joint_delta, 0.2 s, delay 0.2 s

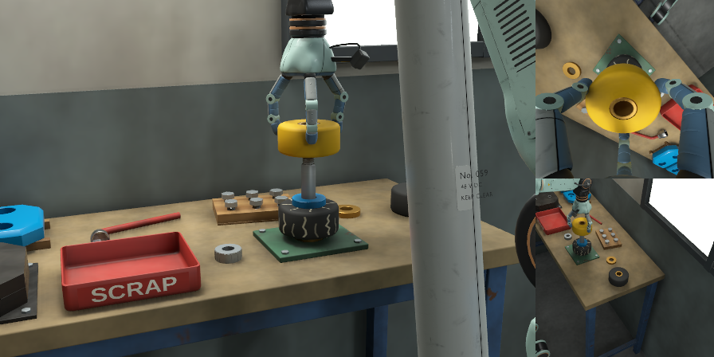R joints -11 11 83 -2 76 -90, 473 87 201, -1 1 -100, -19 98 1, 96, tips 0 -58 147, 48 26 147, -49 27 147. Torso joints 174. Base. Camera -443 477 377, 91 -32 -25, -33 -94 -2

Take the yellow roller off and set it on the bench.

R512479520502482488485t500521498i466484492m535483492 B500500500
